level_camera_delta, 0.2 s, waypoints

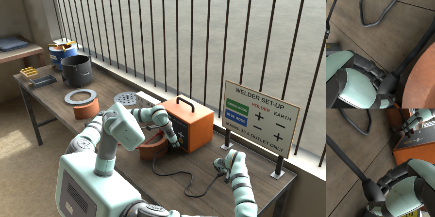R 241 948 993, 30 92 26, -66 0 75, 17, tips 12 26 104, 17 55 105, 4 56 105. L 19 939 1203, 10 86 50, -60 -35 72, 17, tips 13 -23 104, 19 -52 105, 4 -53 105. Base. Camera 1010, -2 52 86, 100 3 0

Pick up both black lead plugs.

R503503501499500502485t502522492i500485495m500493497 L502503501498500501485t503478492i499516494m500507497
